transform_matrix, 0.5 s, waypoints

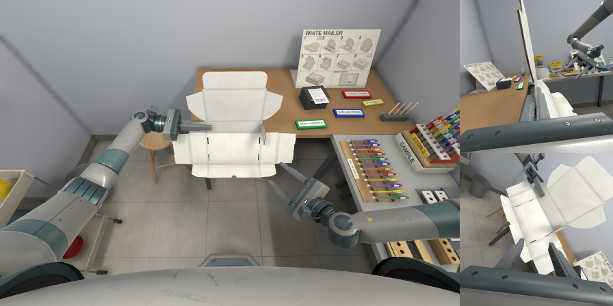R 446 -177 924, 82 44 -38, 57 -51 65, 65. L 647 75 957, -1 -100 -9, -100 1 2, 2. Base. Head -1 56. Camera 126 -2 1538, 56 -1 -83, -1 -100 0
right matrix: -0.090 0.569 0.817 0.446 0.742 -0.510 0.436 -0.177 0.665 0.645 -0.376 0.924; gripper: 0.065
left matrix: 0.019 -1.000 -0.011 0.647 -0.087 0.010 -0.996 0.075 0.996 0.020 -0.086 0.957; gripper: 0.002
base: 0.000 0.000 0.000
head: -0.014 0.974

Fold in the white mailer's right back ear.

right matrix: -0.058 -0.103 0.993 0.426 0.990 -0.131 0.044 -0.146 0.125 0.986 0.109 0.901; gripper: 0.099
left matrix: 0.471 -0.880 -0.053 0.672 -0.094 0.009 -0.996 0.076 0.877 0.474 -0.079 0.948; gripper: 0.000
